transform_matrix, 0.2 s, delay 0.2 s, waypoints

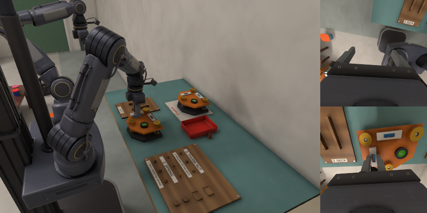R 362 9 77, 0 0 -100, 4 -100 0, 18. L 203 382 276, 0 0 -100, 10 -100 0, 110. Base. Camera 107 -821 663, 35 77 -54, 91 -40 2
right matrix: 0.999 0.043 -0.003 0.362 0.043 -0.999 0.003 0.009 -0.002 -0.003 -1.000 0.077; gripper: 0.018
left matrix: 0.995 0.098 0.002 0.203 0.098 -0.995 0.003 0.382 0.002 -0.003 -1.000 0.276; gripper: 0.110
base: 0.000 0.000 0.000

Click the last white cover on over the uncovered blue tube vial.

right matrix: 0.999 0.043 -0.002 0.361 0.043 -0.999 0.002 0.008 -0.002 -0.003 -1.000 0.074; gripper: 0.009
left matrix: 0.996 0.085 -0.004 0.203 0.085 -0.996 -0.001 0.382 -0.004 0.001 -1.000 0.276
